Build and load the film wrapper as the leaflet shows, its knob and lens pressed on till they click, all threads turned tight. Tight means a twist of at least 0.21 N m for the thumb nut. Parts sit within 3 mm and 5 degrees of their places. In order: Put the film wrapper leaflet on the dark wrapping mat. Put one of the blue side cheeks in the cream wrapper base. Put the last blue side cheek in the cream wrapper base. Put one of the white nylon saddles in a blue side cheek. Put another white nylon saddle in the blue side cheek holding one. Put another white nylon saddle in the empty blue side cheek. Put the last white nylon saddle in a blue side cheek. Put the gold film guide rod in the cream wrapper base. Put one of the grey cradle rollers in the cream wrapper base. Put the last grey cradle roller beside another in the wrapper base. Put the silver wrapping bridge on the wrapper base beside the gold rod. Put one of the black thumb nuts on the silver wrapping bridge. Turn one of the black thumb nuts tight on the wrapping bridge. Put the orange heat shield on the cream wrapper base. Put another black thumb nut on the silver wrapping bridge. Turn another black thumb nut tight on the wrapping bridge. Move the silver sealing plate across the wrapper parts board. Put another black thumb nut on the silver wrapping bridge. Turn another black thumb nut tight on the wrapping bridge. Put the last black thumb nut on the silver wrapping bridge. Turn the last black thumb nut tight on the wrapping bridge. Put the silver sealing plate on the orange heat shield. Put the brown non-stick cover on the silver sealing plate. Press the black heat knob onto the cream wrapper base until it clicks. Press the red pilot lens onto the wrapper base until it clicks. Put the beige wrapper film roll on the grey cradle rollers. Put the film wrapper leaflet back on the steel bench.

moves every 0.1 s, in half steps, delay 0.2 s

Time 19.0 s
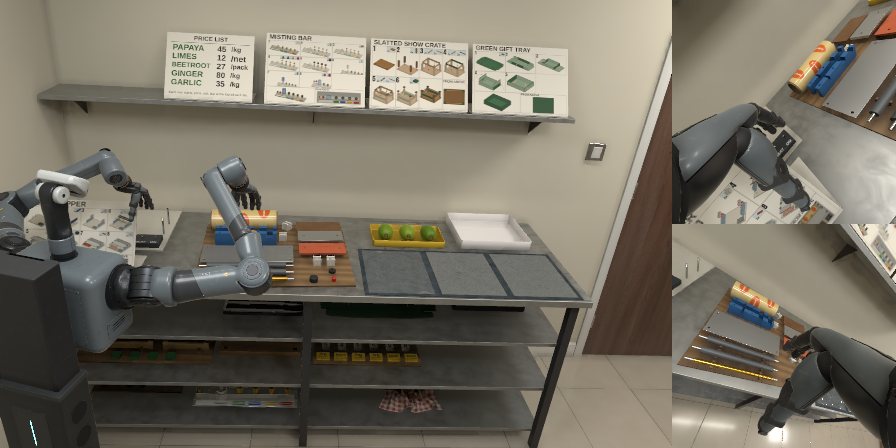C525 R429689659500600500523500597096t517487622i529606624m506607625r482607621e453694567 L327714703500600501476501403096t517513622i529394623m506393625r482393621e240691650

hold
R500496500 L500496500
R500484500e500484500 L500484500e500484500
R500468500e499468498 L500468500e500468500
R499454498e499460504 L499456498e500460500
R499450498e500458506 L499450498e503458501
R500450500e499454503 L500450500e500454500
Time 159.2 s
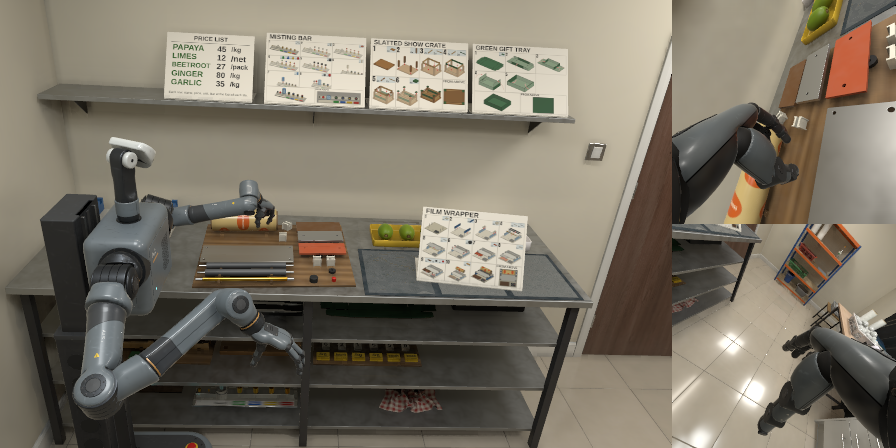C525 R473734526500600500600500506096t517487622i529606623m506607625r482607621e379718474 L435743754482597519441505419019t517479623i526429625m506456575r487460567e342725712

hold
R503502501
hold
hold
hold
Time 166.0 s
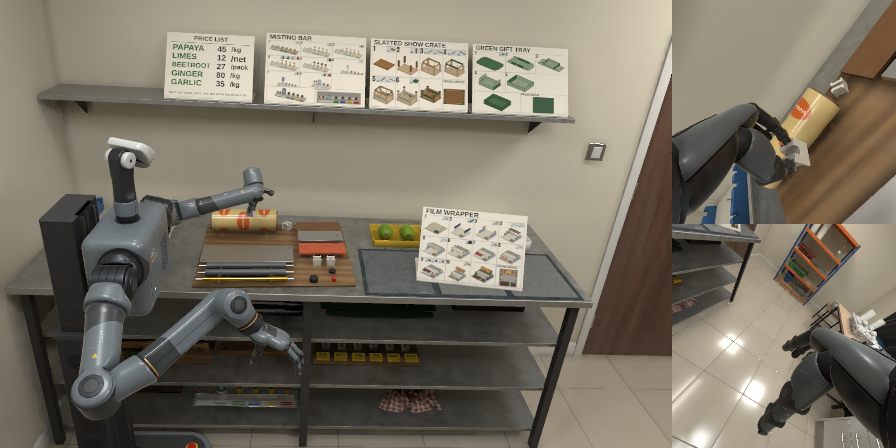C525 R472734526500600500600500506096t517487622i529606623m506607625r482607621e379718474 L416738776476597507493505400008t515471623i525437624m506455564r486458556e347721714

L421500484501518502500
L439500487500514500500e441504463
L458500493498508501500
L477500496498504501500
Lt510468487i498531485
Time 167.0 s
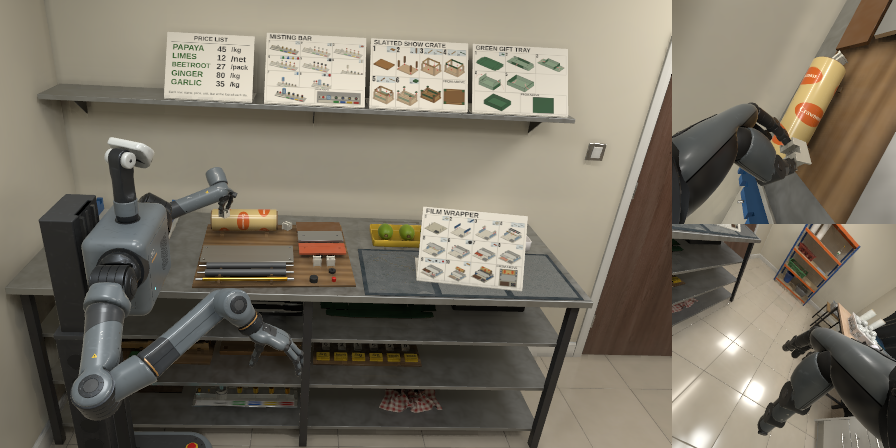C525 R472734526500600500600500506096t517487622i529606623m506607625r482607621e379719474 L390738771477597511473505404009t517471623i525437625m506455564r486458556e321726701

Le529540487
Le547558482
Le557560480
Le560556479
Le562550478
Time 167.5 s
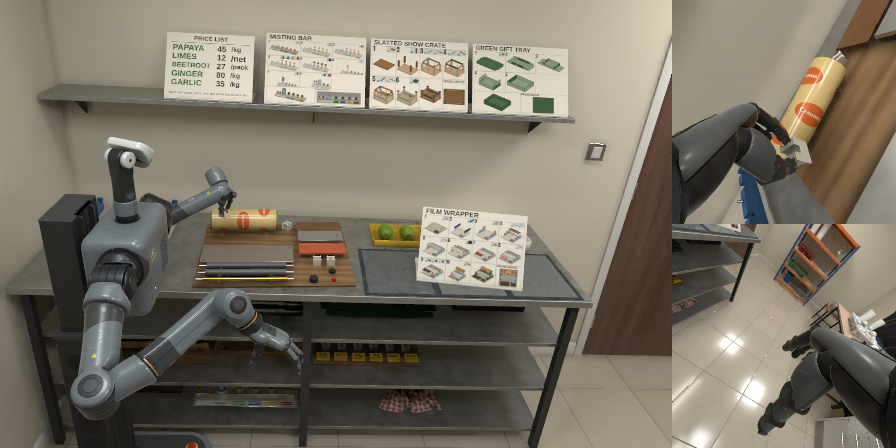C525 R472734526500600500600500506096t517487622i529606623m506607625r482607621e379718474 L390738771477597511473505404009t517471623i525437625m506455564r486458556e327733698

Le559540479
hold
hold
hold
hold
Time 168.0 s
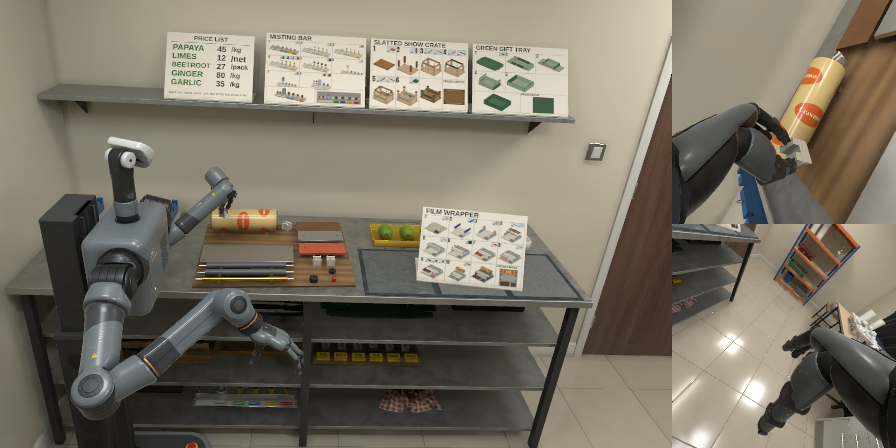C525 R472734526500600500600500506096t517487622i529606623m506607625r482607621e379718474 L391738771477597511473505404009t517471623i525437625m506455564r486458556e341745693

B495500500
B484500500
B470500500
B457500500
B447500500
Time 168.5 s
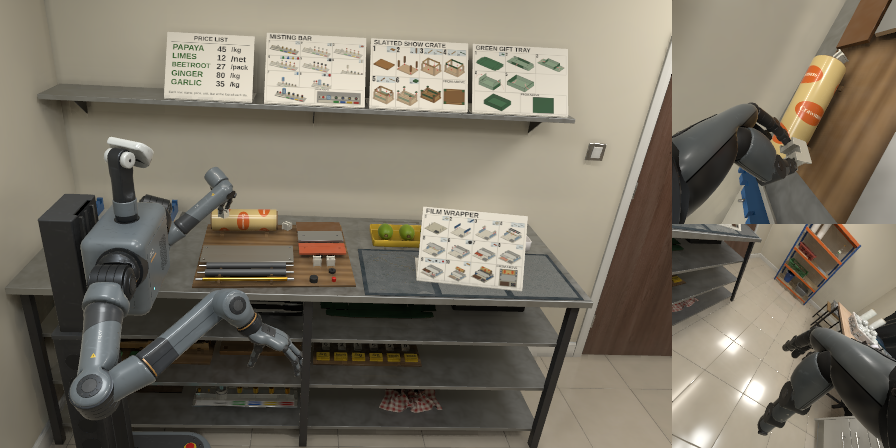C525 R471735526499600500600501506096t517487622i529606623m506607625r482607621e376718474 L389738771476597511473504404009t517471623i525437625m506455564r486458556e338744693

L491498499502502499500 B441500499
L498498501 B440500499
L502500499500500500500 B443500500
B448500500
B458500500
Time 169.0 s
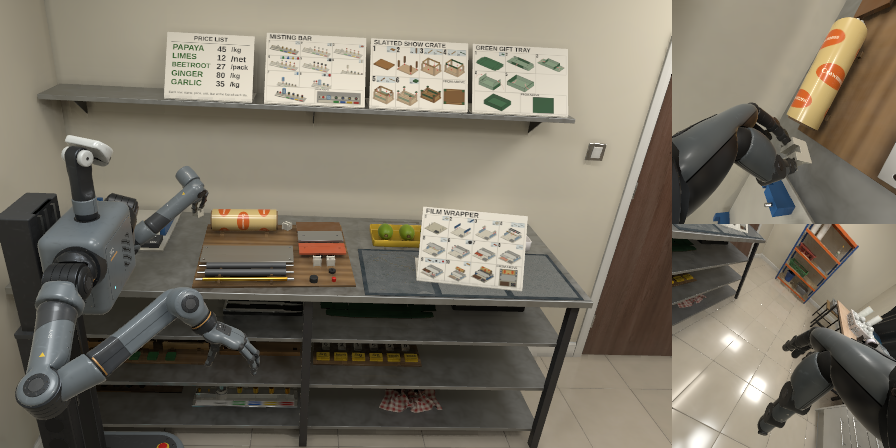C525 R441734524500600500600500505096t517487622i529606623m506607625r482607621e347718473 L359738769477597512472505404009t517471623i525437625m506455564r486458556e310744692

B470500500
B484500500
L509500501 B496500504
B501500515
B501500530
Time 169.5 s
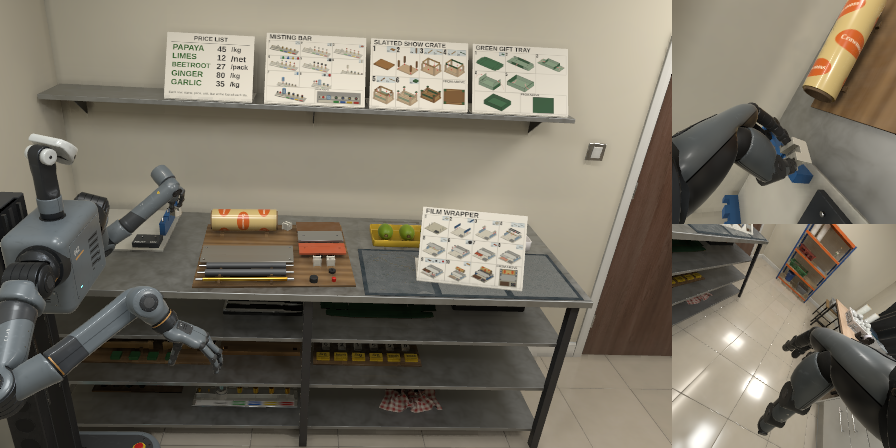C525 R420733523501600500600499505096t517487622i529606623m506607625r482607621e327718472 L339738768478597512472505404009t517471623i525437625m506455564r486458556e290745690

R499498503 L494500502 B500500546
R495496504 B500500557
L494502502 B500500566
L500502500t506468487 B500500571
R502502502 B500500574
